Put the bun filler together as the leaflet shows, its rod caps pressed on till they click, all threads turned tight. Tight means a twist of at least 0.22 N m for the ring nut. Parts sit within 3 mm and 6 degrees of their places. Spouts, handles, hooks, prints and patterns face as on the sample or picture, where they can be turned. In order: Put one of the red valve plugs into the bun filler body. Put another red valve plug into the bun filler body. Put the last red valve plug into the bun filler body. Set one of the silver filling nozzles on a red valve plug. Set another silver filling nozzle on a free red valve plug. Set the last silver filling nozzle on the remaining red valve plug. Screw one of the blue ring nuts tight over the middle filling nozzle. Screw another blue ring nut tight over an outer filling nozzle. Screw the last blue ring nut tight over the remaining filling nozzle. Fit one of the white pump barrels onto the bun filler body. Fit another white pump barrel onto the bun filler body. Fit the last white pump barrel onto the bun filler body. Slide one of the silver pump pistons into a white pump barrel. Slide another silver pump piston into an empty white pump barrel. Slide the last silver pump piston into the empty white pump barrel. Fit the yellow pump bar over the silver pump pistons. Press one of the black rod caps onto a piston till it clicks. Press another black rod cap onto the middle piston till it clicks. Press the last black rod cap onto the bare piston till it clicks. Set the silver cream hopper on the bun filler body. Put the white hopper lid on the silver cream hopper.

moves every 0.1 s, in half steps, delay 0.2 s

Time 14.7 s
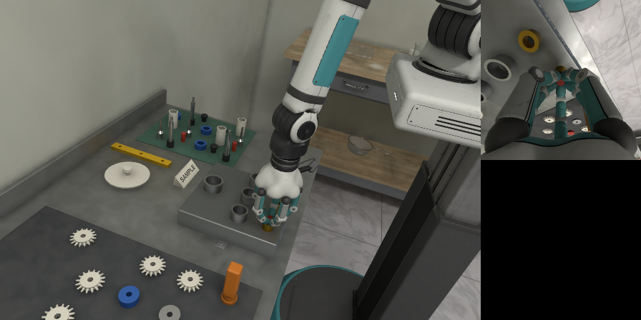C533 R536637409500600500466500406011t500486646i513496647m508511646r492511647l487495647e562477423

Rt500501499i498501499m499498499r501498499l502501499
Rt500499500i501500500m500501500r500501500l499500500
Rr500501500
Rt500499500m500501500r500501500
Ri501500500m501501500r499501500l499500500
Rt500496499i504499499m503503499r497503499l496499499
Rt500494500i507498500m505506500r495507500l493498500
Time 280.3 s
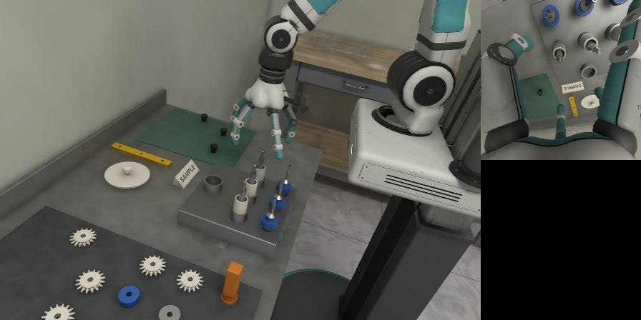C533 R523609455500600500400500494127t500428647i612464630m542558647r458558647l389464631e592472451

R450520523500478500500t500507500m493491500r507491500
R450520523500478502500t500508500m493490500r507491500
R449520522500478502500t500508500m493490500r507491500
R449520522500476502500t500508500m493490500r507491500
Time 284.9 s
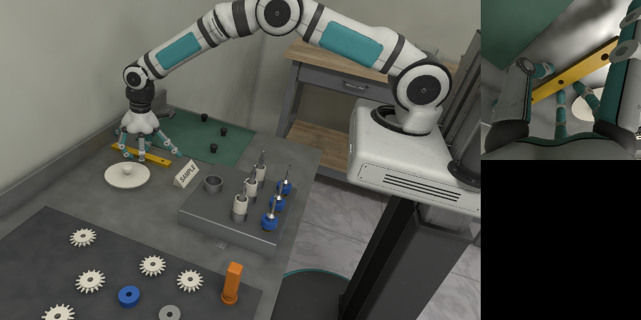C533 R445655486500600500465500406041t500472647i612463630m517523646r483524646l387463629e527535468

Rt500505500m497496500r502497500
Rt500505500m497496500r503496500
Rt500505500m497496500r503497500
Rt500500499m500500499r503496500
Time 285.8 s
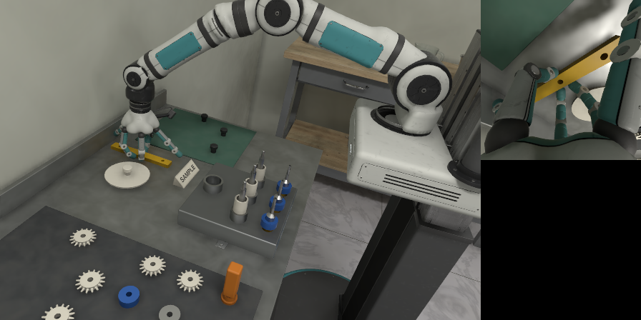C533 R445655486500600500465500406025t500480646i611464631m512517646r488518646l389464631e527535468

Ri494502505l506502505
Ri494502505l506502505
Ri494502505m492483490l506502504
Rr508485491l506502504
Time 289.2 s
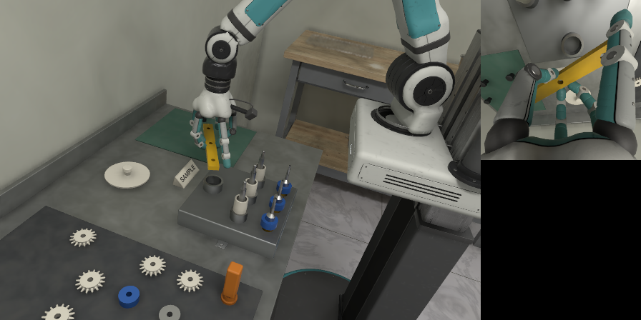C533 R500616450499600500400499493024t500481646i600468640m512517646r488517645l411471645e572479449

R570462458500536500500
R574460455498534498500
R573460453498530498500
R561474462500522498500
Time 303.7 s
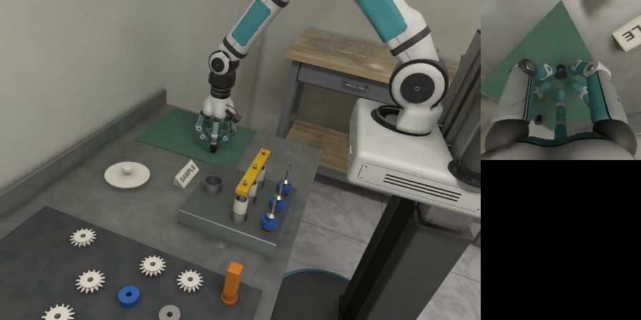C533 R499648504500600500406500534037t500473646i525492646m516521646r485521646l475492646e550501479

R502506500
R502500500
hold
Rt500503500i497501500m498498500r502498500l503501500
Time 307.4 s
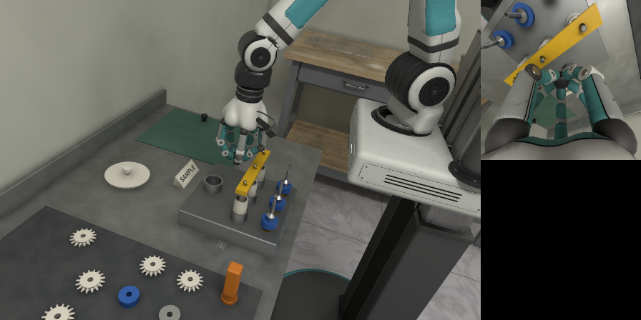C533 R516611431499600501406499535018t500484645i517495645m510515646r490514645l485495645e584474444

R514468433
R509490457
R506510480
R503512495500500500500i455516451m473460450r528462453l543513453
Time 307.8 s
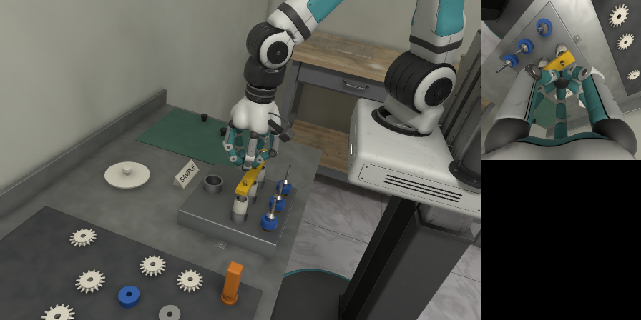C533 R519606416500600500406500535018t500484645i517495645m510515646r490514645l485495645e588473441

hold
hold
hold
R502500502
R503506503
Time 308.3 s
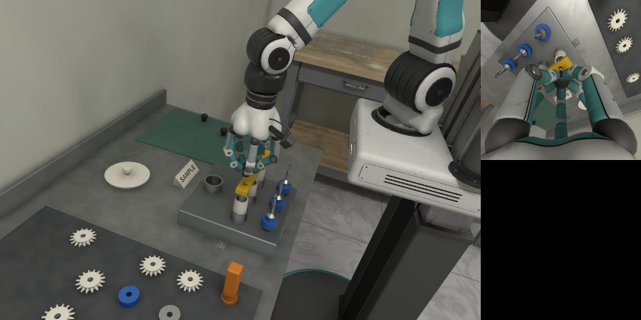C533 R519607415500600501406500535018t500484645i517495645m511515646r491514645l485496645e587474441

R503508503
R503508503
R502508502
R502508502
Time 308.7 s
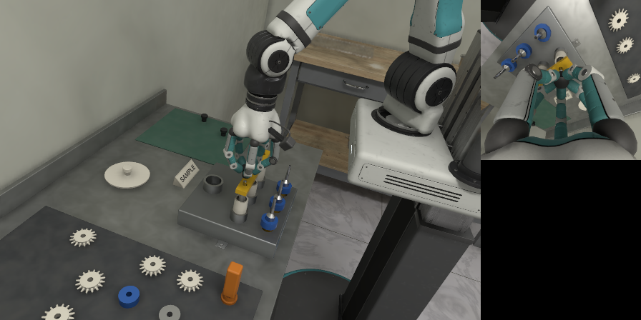C533 R519609415500600500406500535018t500484645i517495645m511515646r491514645l485496645e586474440

R502508502
R502508502
R502508502
R502508502
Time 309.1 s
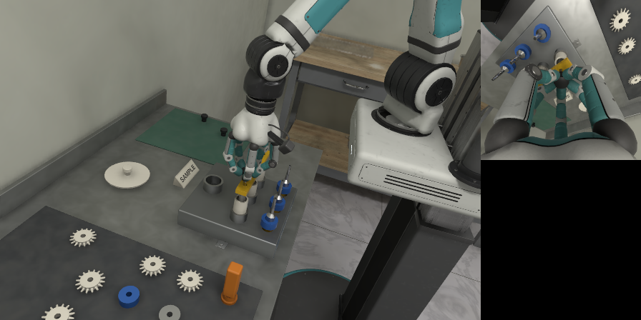C533 R519611415500600500406500535018t500484645i517495645m511515646r491514645l485496645e585474440

R502508502
R500508502
R500508502
R502508502
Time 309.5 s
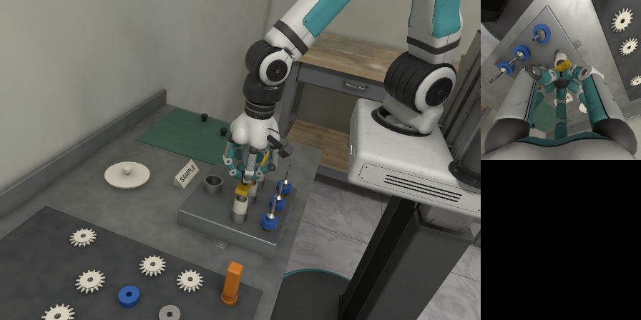C533 R519613415500600501406500535018t500484645i517495645m511515646r491514645l485496645e583475439

R502506502m473460449r527462454
hold
hold
R502508502500500502500
R504510501t501533474i455517450l543512454
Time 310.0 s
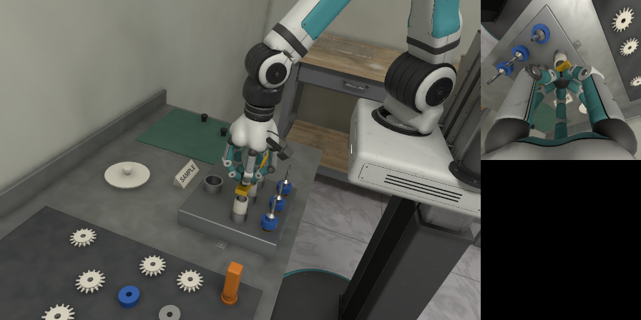C533 R519614415500600500406500535018t500484645i517495645m511515645r491514645l485496645e582475439

R505512503500500502500
R503516503
R503518503
R503518503t500534471i455514452m472462452r527462452l543513453
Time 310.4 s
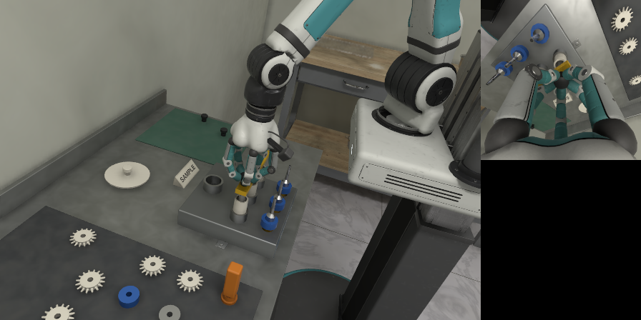C533 R519615415498600500407498536018t500484645i517495645m511515645r490514645l485495645e583475439

R503520503
R503518503
R503512503
R505506503
hold
R503506503
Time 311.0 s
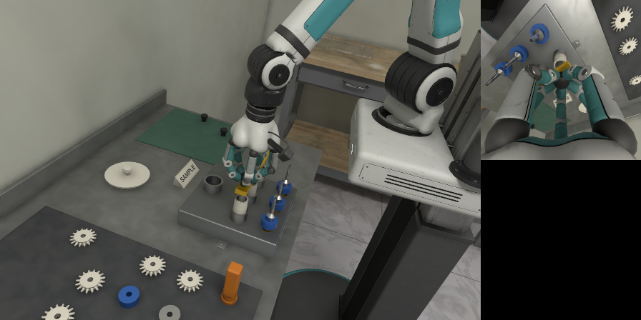C533 R519614415498600500407498536018t500484644i517495645m510515645r490514645l485496645e583475439

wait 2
R503504503
R503502503t500527480i462512467m477467467r523468467l536511468
Rt500510495i485505492m491487492r509487492l515504492
R502502502t500499500i499500500m499500500r500499500l501500500
R502502502i500500499m500501500r500501500l500500499
Rt500500499i500500499l500500499
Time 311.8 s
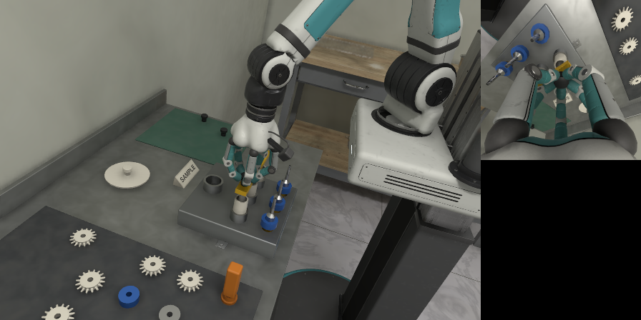C533 R519614415498600500407498536021t500482645i518494646m511516646r490515646l483495646e583475439

Rt500500499i500500499m500500499r500500499l500500499
Rt500498499i502500499m501501499r499501499l499500499
Rt500494500i506498500m504504499r496505499l493498500
Rt500491501i507498500m505505500r495506500l492497500
Rt500494502i505498501m504504501r496505501l493497501
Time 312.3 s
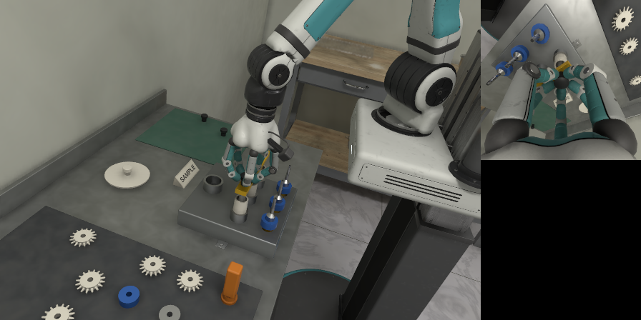C533 R519615415498600501407498536025t500480644i520494645m512518646r489517645l481495645e583475439

R502494502m501502501r498502501l497498501
R503480503r499500501
R502464508i500500501l500500501
R498456535
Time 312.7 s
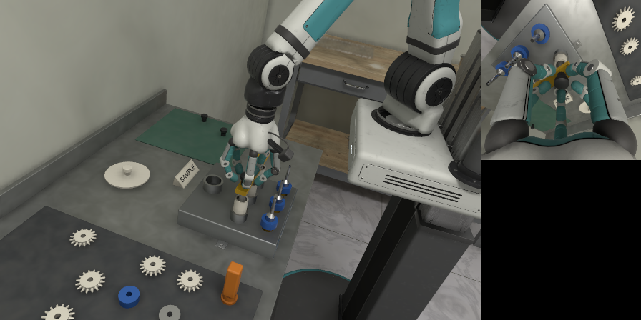C533 R519614416498600501407498536038t500473646i526492646m516522646r484522646l474492646e584475439

R494464565
R493488588
R491514598
R492526600
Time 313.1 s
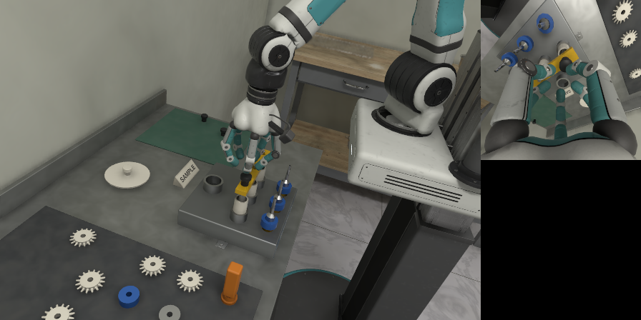C533 R518607425498600500407498536038t500473646i526492647m516522646r484522646l474492647e590473444

R490528601500500500500
R490526603
R491528605
R492526602502500500500
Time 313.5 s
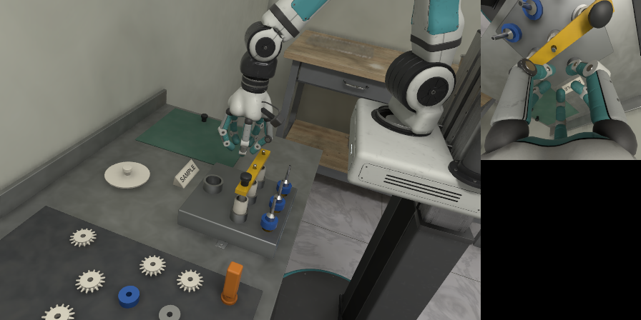C533 R516612446499600499407499535038t500473646i526492647m516522646r484522646l474492647e584474450

R492526602
R492528602
R490528603
R490528603
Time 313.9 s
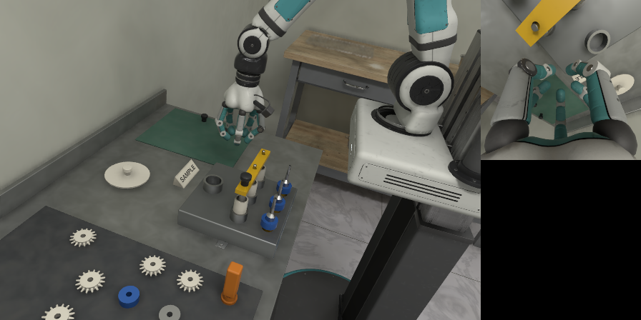C533 R513619471499600499407499536038t500473646i526492647m516522646r484522646l474492647e577477457

R490526603
R490526603502500500500
R492526602
R492526600
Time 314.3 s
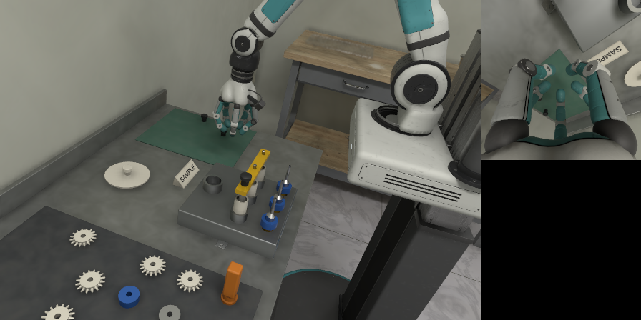C533 R511624490499600500407499535038t500473646i526492647m516522646r484522646l474492647e569482468

R492526600
R492526600
R492526600500500500500
R491524596
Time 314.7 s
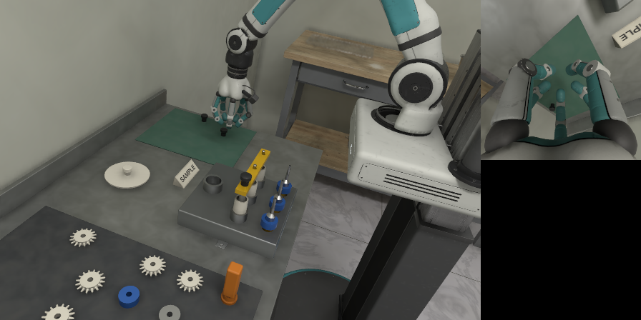C533 R509631515499600500407500535038t500473646i526492647m516522646r484522646l474492647e564490480

R493524586
R497522558
R499520531
R500512510
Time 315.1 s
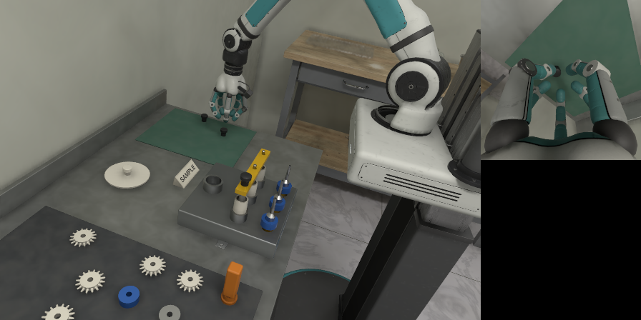C533 R507636532500600499406500535038t500473646i526492647m516522646r484522646l474492647e561498490

hold
hold
hold
hold
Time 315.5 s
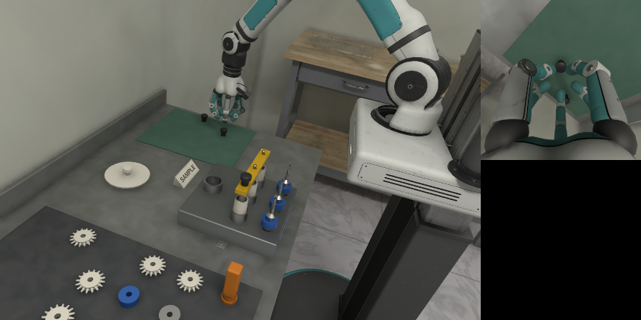C533 R507638534500600500406500535038t500473646i526492647m516522646r484522646l474492647e560499491

hold
R502498498
hold
hold
hold
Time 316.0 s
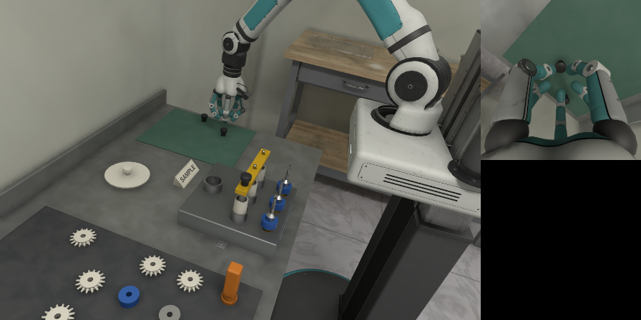C533 R507638534500600500406500535038t500473646i526492647m516522646r484522646l474492647e560499491

R502516500
R502534500
R502546500
R502548500
R502540500
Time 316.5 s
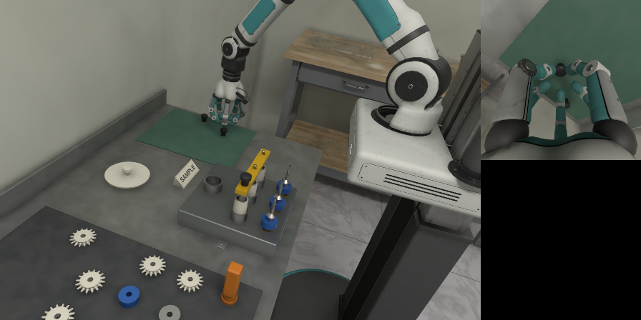C533 R507646534500600500406500535038t500473646i526492647m516522646r484522646l474492647e557503493

R502526500
R502510500
hold
R502498500
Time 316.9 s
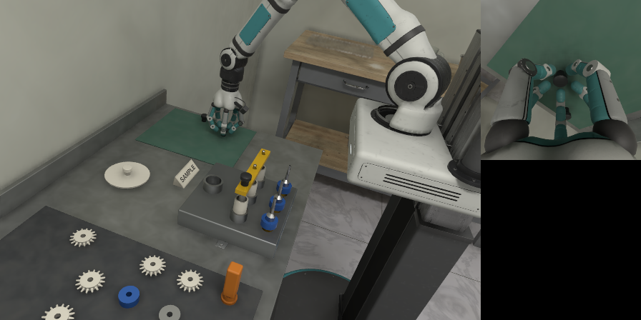C533 R507651534500600500406500535038t500473646i526492647m516522646r484522646l474492647e555507495

Rt500503500i496501500m499498500r502498500l503501500
Rt500504500i495502500m498496500r503497500l505501500
Rt500504500i495502500m498496500r503496500l505502500
Rt500504500i494502500m497496500r503496500l505502500
Rt500504500i494502500m497496500r503496500l505502500
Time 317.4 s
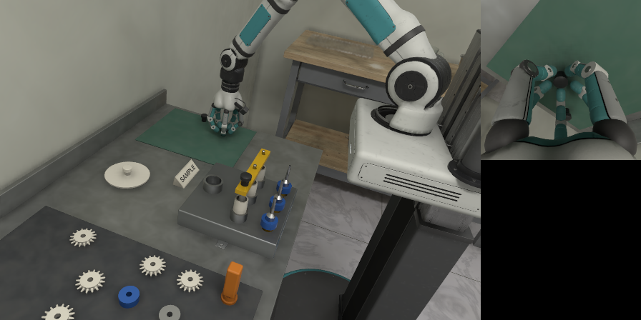C533 R507651534500600500406500535030t500477646i521493647m514519646r487519647l479493647e555507495

Rt500504500i494502500m497496500r503496500l505502500
Rt500504500i498500499m497496500r503496500l503501500
Rt500505500i499500499m499500500r500500499l501500499
Rt500514492i477507485m487483487r513482487l522507486
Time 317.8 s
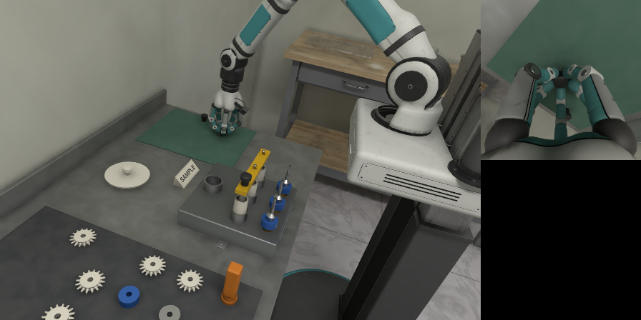C533 R507651534500600500406500535023t500480647i518494648m512516647r488516647l481494648e555507495

Rt500527480i460513466m477468468r524468468l540512467
Rt500536468i452516447m472460449r529460449l548515448
Rt500534470i453515449m472461451r529461450l547515450
Rt500533471
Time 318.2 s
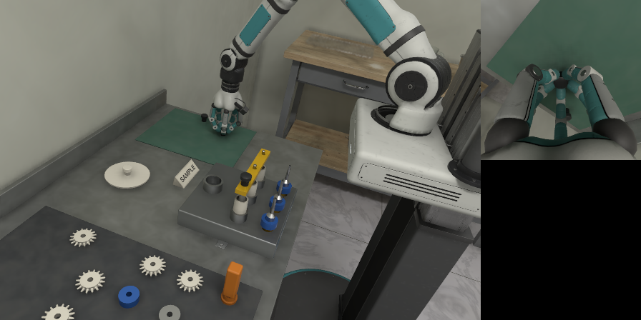C533 R507651534500600500406500535019t500484645i516495646m511514646r489515646l484495646e555507495

hold
Rt500532472i454515450
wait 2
R501480496
R504462489
R510454461
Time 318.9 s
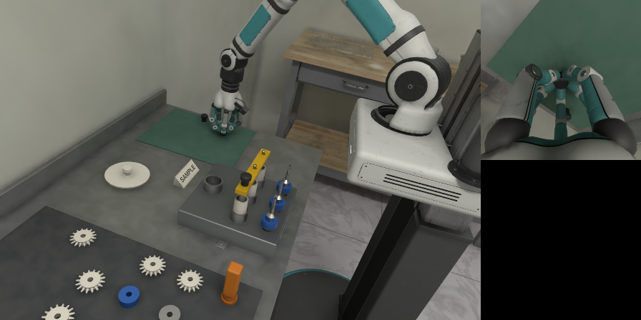C533 R507651534500600500407500535019t500484644i516495646m511514646r489515646l484495646e556506495

R515458429
R517458410
R518460406
R519460403
